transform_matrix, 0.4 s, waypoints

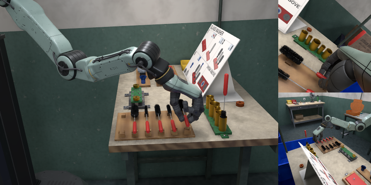R 768 -273 905, 2 0 -100, 99 11 2, 8, tips 20 42 148, 30 70 150, 8 69 149, -14 49 74. Base. Camera 713 -1136 1349, -11 92 -38, 99 10 -5
matrix: -0.112 0.993 0.022 0.768 0.994 0.112 -0.001 -0.273 -0.003 0.021 -1.000 0.905; gripper: 0.008; thumb: 0.020 0.042 0.148; index: 0.030 0.070 0.150; middle: 0.008 0.069 0.149; ring: -0.014 0.049 0.074
base: 0.000 0.000 0.000

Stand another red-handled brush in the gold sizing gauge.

matrix: -0.152 0.984 0.095 0.787 0.961 0.169 -0.219 -0.286 -0.232 0.058 -0.971 0.970; gripper: 0.000; thumb: 0.020 0.050 0.146; index: 0.029 0.065 0.148; middle: 0.008 0.065 0.148; ring: -0.014 0.050 0.070
